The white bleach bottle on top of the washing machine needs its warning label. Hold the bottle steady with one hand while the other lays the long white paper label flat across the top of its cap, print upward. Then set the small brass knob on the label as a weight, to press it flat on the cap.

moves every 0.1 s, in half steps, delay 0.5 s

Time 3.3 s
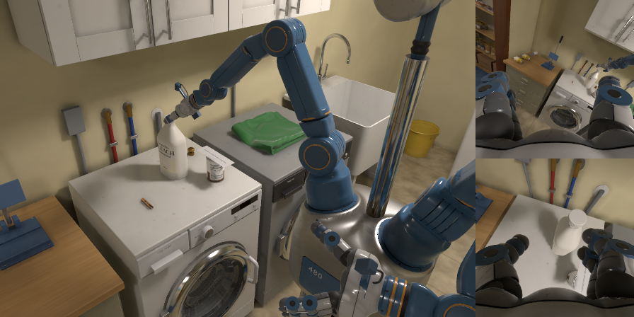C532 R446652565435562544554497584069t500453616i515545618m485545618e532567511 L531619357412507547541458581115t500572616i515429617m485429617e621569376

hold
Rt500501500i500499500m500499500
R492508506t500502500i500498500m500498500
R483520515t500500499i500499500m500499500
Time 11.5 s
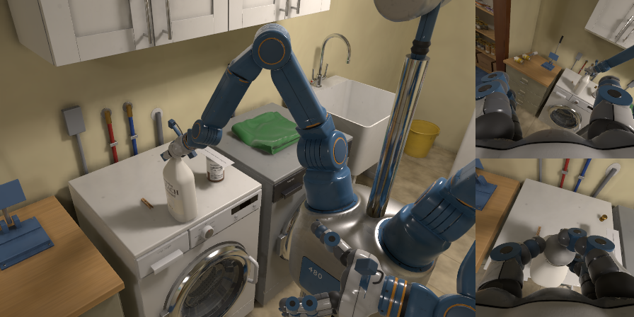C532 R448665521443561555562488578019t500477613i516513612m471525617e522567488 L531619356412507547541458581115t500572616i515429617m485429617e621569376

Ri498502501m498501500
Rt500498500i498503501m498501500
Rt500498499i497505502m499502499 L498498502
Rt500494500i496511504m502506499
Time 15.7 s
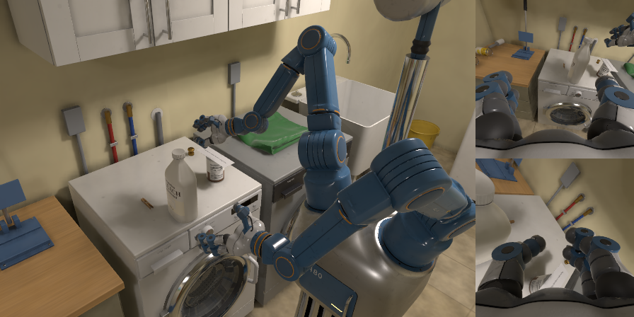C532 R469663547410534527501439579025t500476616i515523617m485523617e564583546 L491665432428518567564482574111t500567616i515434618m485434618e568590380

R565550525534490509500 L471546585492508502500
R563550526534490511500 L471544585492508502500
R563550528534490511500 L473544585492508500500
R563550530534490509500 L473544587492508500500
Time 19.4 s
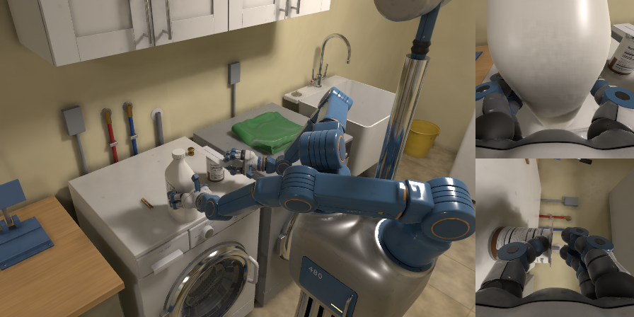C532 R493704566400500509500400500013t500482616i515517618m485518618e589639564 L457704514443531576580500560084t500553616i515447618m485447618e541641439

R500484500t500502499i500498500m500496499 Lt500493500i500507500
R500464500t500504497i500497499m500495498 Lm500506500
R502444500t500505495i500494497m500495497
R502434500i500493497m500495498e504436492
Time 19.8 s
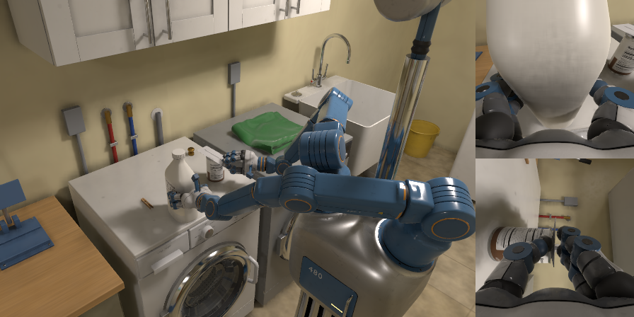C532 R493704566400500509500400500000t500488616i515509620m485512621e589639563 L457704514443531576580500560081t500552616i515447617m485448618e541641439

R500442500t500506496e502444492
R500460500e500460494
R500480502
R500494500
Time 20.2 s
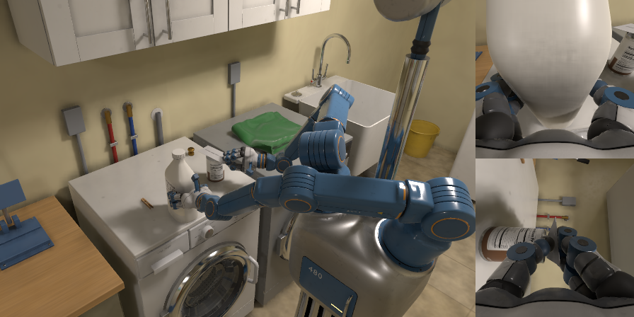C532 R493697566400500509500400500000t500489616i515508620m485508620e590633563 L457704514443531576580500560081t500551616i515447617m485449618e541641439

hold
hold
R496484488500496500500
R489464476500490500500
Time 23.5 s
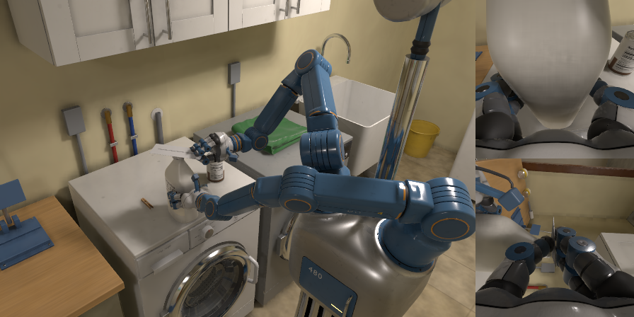C532 R470664518411500453500400500000t500489616i515507619m485508620e564605560 L457704514443531576580500560081t500551616i515447617m485449618e541641439

Rt500494501m500509501
Ri500506501
Ri500504501
Ri500502501
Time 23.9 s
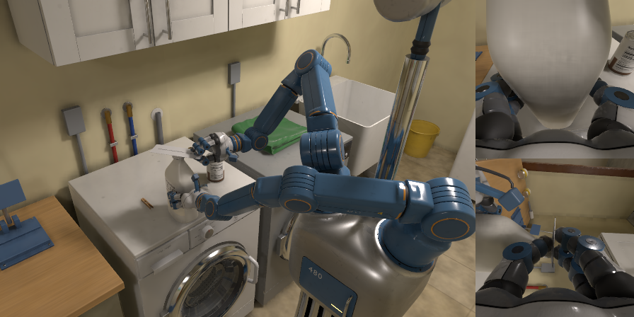C532 R470664517411500453500400500000t500486615i515509616m485508617e564605560 L457704514443531576580500560081t500551616i515447617m485449618e541641439

hold
hold
R518500509t500494500i500506501m500506500
R539500520t500493500i500507500m500507500
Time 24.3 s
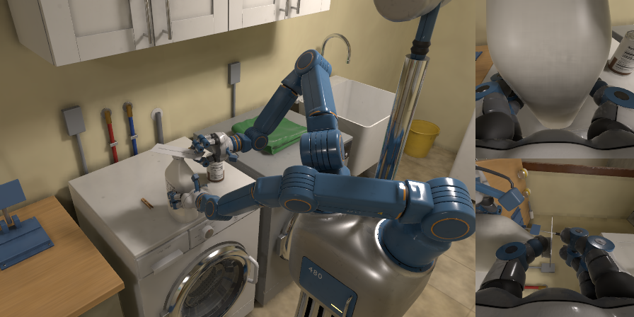C532 R470664518411500453500400500016t500480616i515518616m485519617e564605560 L457704514443531576580500560081t500551616i515447617m485449618e541641439

R563500536t500494500i500506500e539474484
R578500545t500499500i500502500m500502500e545470480
R566500551496506498500t500495500i500506500m500506500e541478482
R544504556490512496500t500490500i500511500m500511500e534490489
R518506555482520493500t500489500
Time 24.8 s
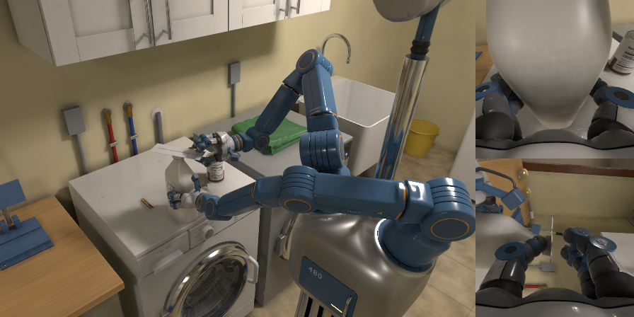C532 R474664520411500454500400500023t500476616i515522617m485522617e567603559 L457704514443531576580499560081t500551616i515448617m485449618e541641439

R500506550478526491500
R490506548478528491500
R486506549478528491500
R484506551478528491500
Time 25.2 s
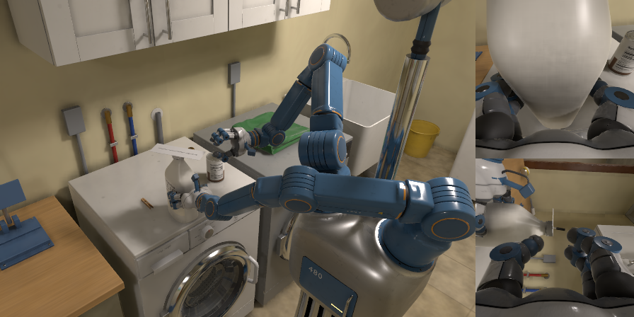C532 R486664529410500457499400502031t500472616i515526617m485526617e575598556 L457704514443531576580500560081t500551616i515447617m485449618e541641439

R484508551478528489500
R484506551478528489500
R484506551478528491500e490496500
R484508551478528491500
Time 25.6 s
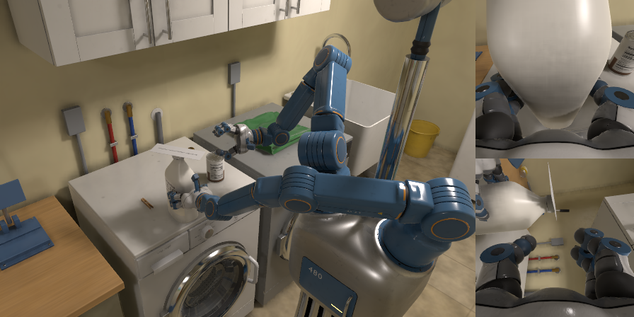C532 R486666540403501474494402519049t500463616i515535617m485535617e579599555 L457704514443531576580500560081t500551616i515447617m485449618e541641439

R484508549476528489500
R484508547476528489500
R484510547478528491500
R484512547478528491500
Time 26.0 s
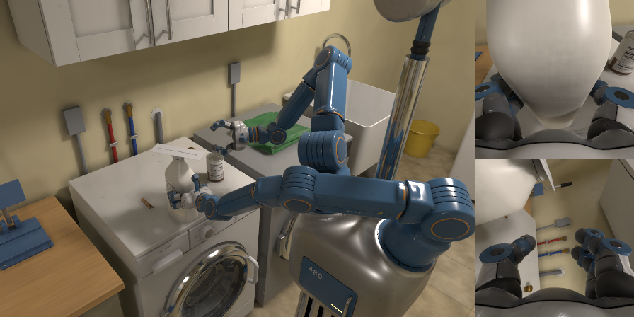C532 R482668552400506496493408539050t500463616i515535617m485535617e579599556 L457704514443531576580499560081t500551616i515447617m485449618e541641439

R484514547478528489500e468484495
R484516545478528489500
R484518543478528491500
R484520545478528491500
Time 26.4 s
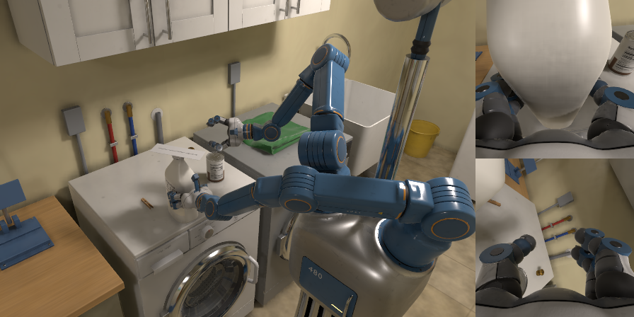C532 R479669562402514513495416554050t500463616i515535617m485535617e576598555 L457704514443531576580500560081t500551616i515447617m485449618e541641439

R482524547478528493500
R480526547480530497500
R480528545480532499500
R480532545478532499500 Li499507500
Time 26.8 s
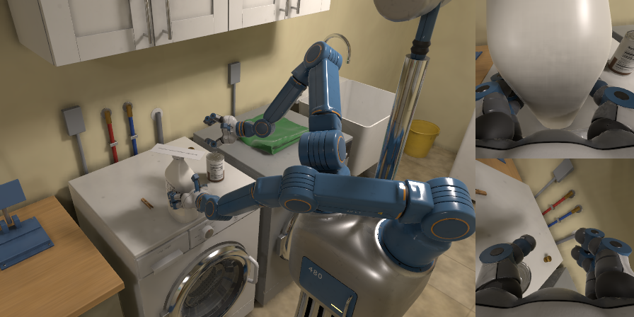C532 R475673572408525529502427568050t500463616i515535617m485535617e571596555 L457704514443531576580499560081t500551616i515448617m485449618e541641439

R482534545478532499500
R482536543480530499500
R480538541480530497500e450520504
R480542541480532497500e446522502
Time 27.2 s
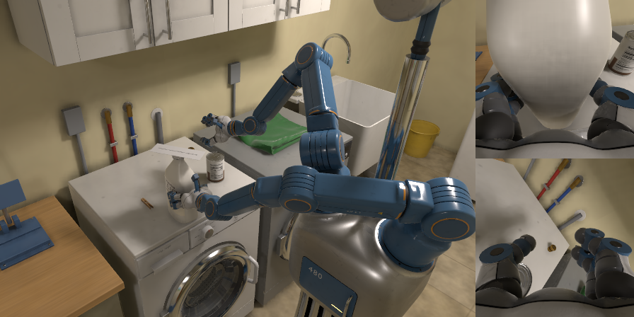C532 R470679583418535545518440578050t500463616i515535617m485535617e561599557 L457704514443531576580500560081t500551616i515447617m485449618e541641439

R480542541480532499500e450526502
R480544539478530499500
R480542539478530499500
R480542539480532499500e462544508
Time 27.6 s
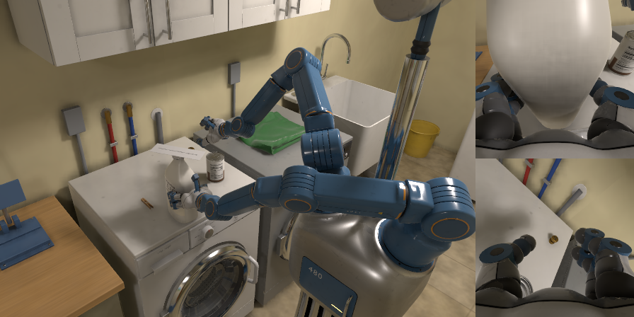C532 R466686591428542555534452581050t500463616i515535617m485535617e555602558 L457704514443531576580500560081t500551616i515448617m485449618e541641439

R480542541480532499500e474552511
R480542539480530499500e474556509
R481540535482528499500e474554505
R487530525486522501500e480542503
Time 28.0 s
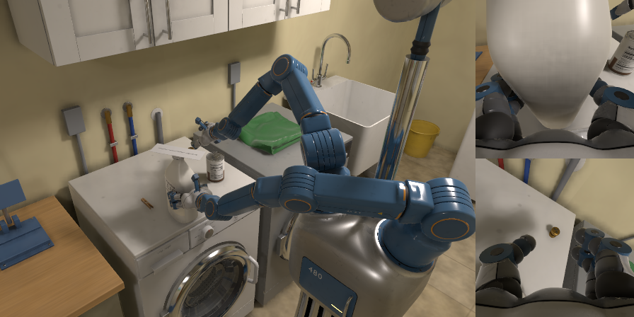C532 R461697601445554563554466577050t500463616i515535617m485535617e542610559 L457704514443531576580500560081t500551616i515448617m485449618e541641439

R493518516490514500500e490530502
R496508510
R500502504
hold
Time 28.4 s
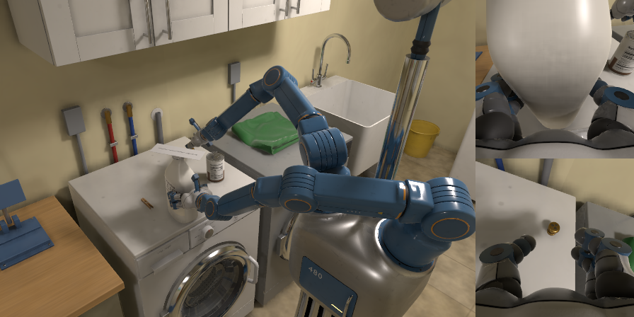C532 R457705609458563566569474568050t500463616i515535617m485535617e537619561 L457704514443531576580500560081t500551616i515448617m485449618e541641439

hold
R494510512t500501500
R487522525t500503499i500498500m500498500
R479534533t500501500i500501500m499500500
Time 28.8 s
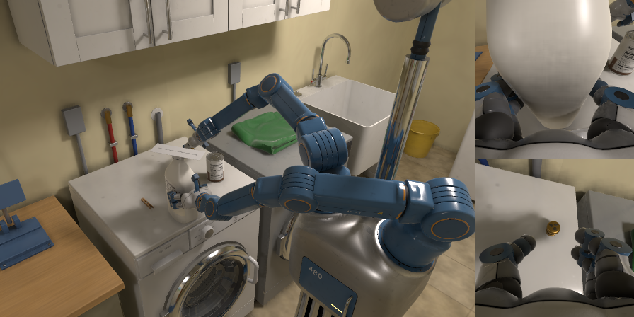C532 R455709612464567565574479563050t500463616i515535617m485535617e535626561 L457704514443531576580500560081t500551616i515448617m485449618e541641439

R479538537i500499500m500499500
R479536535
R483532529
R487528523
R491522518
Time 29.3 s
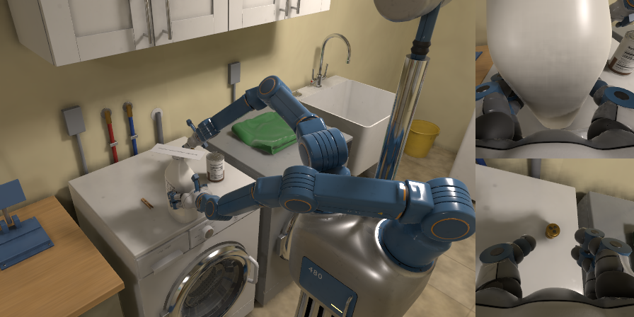C532 R453711615464567565574479563049t500463616i515535617m485535617e533630561 L457704514443531576580500560081t500551616i515448617m485449618e541641439

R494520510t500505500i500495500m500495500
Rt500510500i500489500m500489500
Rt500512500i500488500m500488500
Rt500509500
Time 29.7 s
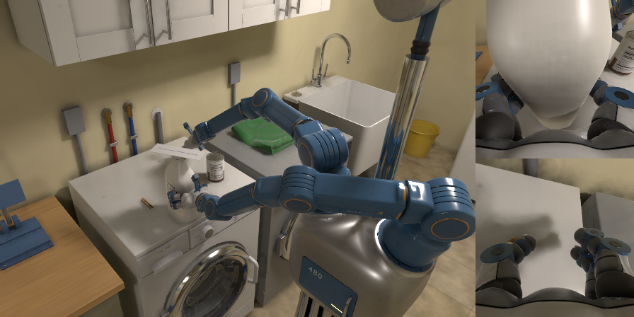C532 R449720623464567565574479563048t500464616i515535617m485535617e527642559 L457704514443531576580500560081t500551616i515448617m485449618e541641439

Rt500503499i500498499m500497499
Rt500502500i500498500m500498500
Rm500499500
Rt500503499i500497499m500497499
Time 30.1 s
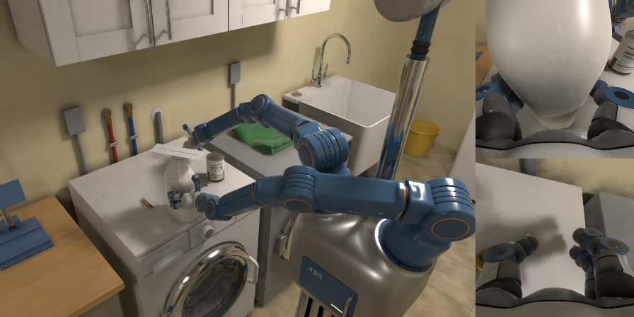C532 R448722625464567565574479564040t500468616i515531617m485531617e525645559 L457704514443531576580500560080t500551616i515448617m485449617e541641439

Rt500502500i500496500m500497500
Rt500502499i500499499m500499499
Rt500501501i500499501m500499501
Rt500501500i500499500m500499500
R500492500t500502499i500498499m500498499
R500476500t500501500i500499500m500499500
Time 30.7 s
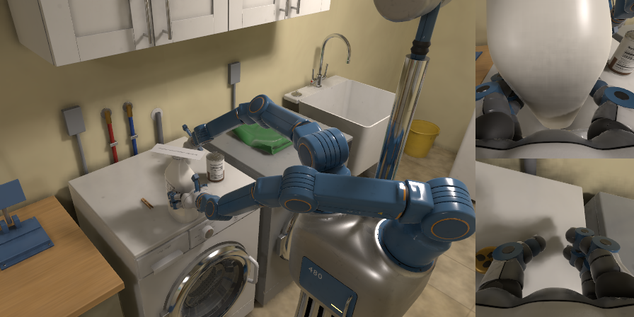C532 R448722625464567565574478563023t500477616i515523617m485523617e525645558 L457704514443531576580500560080t500551616i515448617m485449617e541641439

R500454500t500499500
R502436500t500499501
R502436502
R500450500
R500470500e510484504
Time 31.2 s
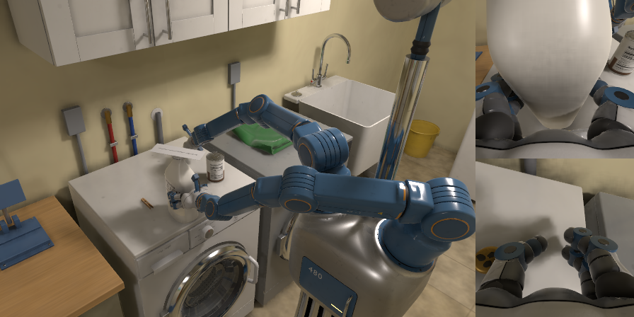C532 R448721625464567565574478563018t500479615i515520617m485521617e526643559 L457704514443531576580500560080t500551616i515448617m485449617e541641439

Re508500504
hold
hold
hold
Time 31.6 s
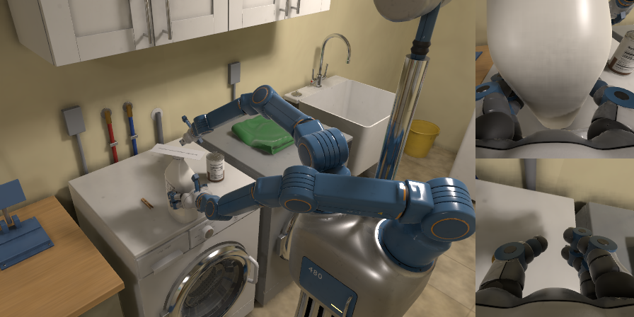C532 R448710625464567565574478563019t500479616i515520617m485521617e528635560 L457704514443531576580500560080t500551616i515448617m485449617e541641439

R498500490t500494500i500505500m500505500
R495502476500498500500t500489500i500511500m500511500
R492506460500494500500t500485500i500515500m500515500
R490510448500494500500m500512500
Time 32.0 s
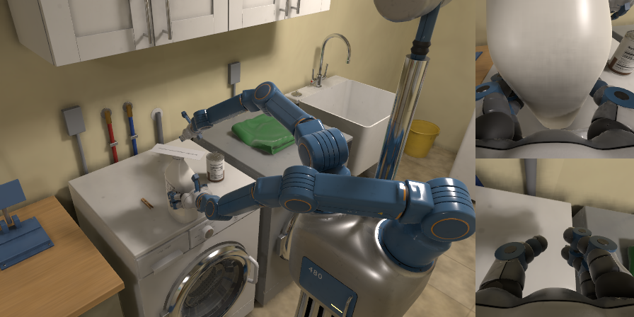C532 R448706625464567565574478563019t500479616i515520617m485521617e529634560 L457704514443531576580500560080t500551616i515448617m485449617e541641439

R487510436500492500500i500508500
R483510431500490500500
R485510437500492500500
R488510444500494500500
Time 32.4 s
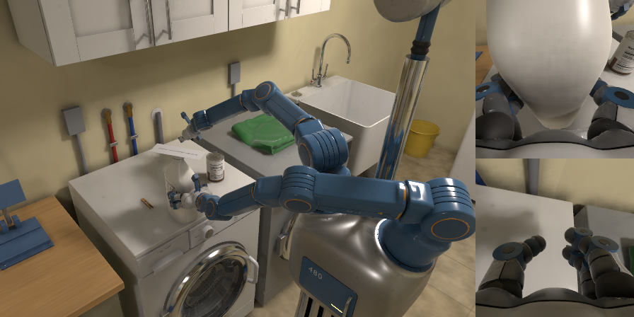C532 R447706622464567565574478564026t500475616i515524617m485524617e529633560 L457704514443531576580500560080t500551616i515448617m485449617e541641439

R492508460498496500500
R495504474498496500500
R498502488500498500500
hold
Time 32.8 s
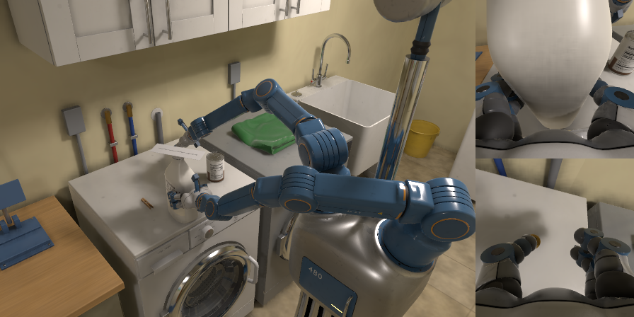C532 R444709609460567563570478568049t500464616i515535617m485535617e530631560 L457704514443531576580500560080t500551616i515448617m485449617e541641439

hold
hold
R494510508t500501500i500499500m500499500
R489520516
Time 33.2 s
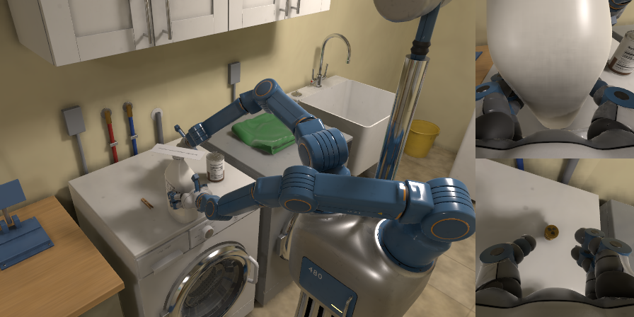C532 R443710600457567561567479571050t500463616i515536617m485535617e530631560 L457704514443531576580500560080t500551616i515448617m485449617e541641439

R483528525
R481534529
R481534527
R483530523
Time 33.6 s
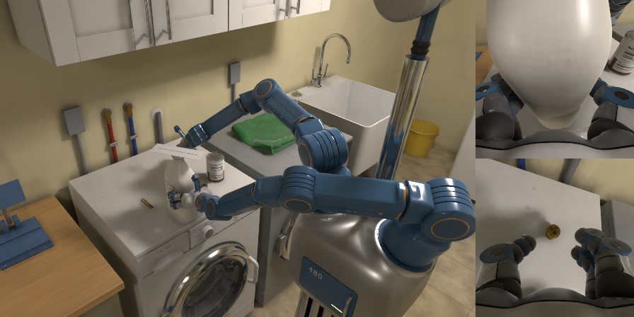C532 R442711600457567561567478571050t500463616i515536617m485535617e529632560 L457704514443531576580500560080t500551616i515448617m485449617e541641439

R487524521 Li501507501
R491520516
hold
hold
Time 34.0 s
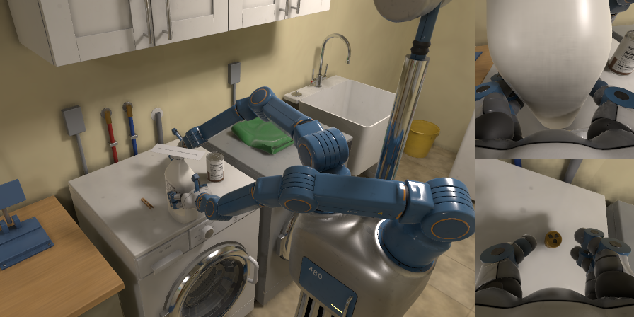C532 R438717605457567561567478571049t500464616i515535617m485535617e526638559 L457704514443531576580500560080t500551616i515448617m485449617e541641439

R500498500
Rt500503500i500497500m500497500
Rt500509500i500492500m500492500
Rt500512500i500488500m500488500 L500500500500502500500
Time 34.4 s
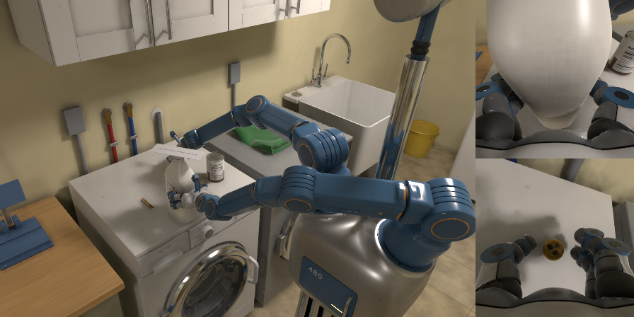C532 R436723609457567561567479571048t500464616i515535617m485535617e522646557 L457704514443531576580500560080t500551616i515448618m485449617e541641439

Rt500512500i500488500m500488500
Rt500503499i500498499m500498499
Rt500505498i500496499m500496499
Rt500501500i500496500m500499500
Rt500503500i500498500m500497500
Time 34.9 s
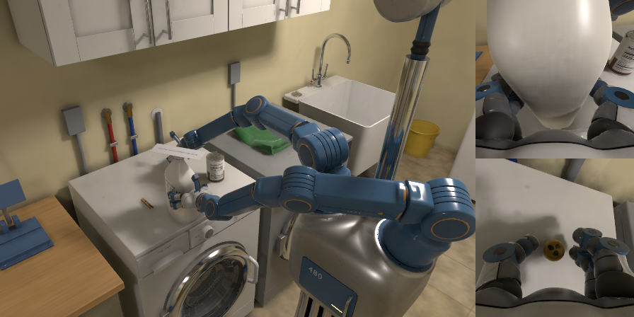C532 R436722609457567561567478571041t500468616i515531617m485531617e522646557 L457704514443531576580499560080t500551616i515448618m485449617e541641439

Rt500503499i500498499m500497499
Ri500500499
R500498502i500499500
R500484502
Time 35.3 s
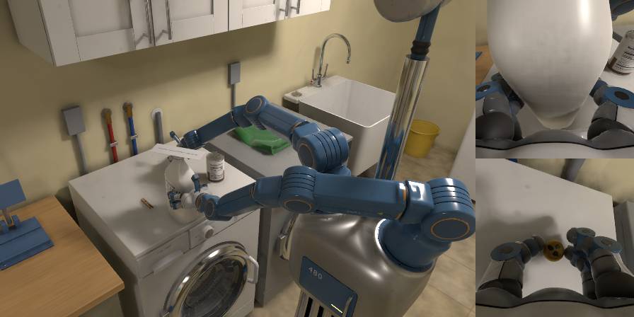C532 R436722609457567561567478571025t500476615i515523617m485524617e522646557 L457704514443531576580499560080t500552616i515448618m485449617e541642439

R500466500t500502500
R500444500m501497499
R500432500e506444504
R500442500
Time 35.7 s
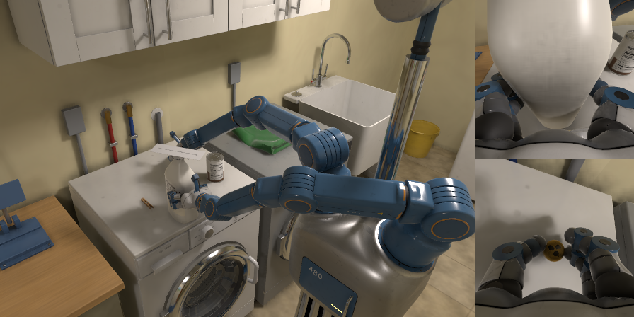C532 R436722609457567561567478571023t500477615i515522616m485524617e522645557 L457704514443531576580499560080t500552616i515448618m485449617e541642439

R500460500t500502499m501496499
R500480500t500503499
Li499507500
Ri500499500
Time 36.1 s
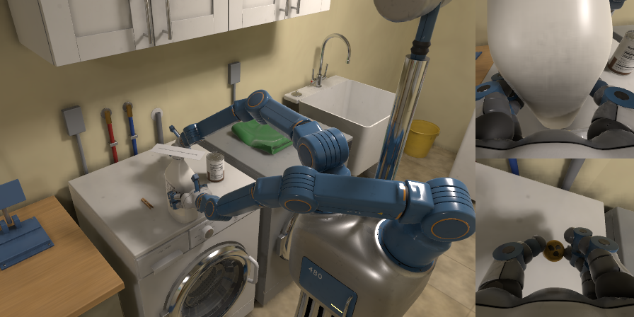C532 R435713609457567561567479571023t500477616i515521617m484524617e523640558 L457704514443531576580499560080t500552616i516448618m485449617e541642439

hold
R500498498i500499499m501495498
R501486486500498500500i500499499
R505468472500496500500t500503498
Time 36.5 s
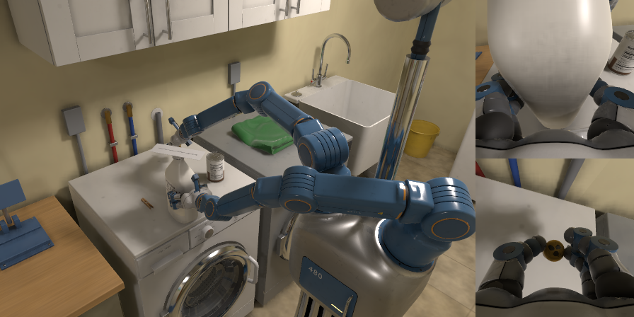C532 R436706609457567561567478571023t500477616i515521617m484524618e524633558 L457704514443531576580499560080t500552616i516448618m485449617e541642439

R510448456500494500500
R512434439500492500500t500504498i500499500m502495498
R513424429500492500500m502494498
R513422427500492500500
R513422427498492500500
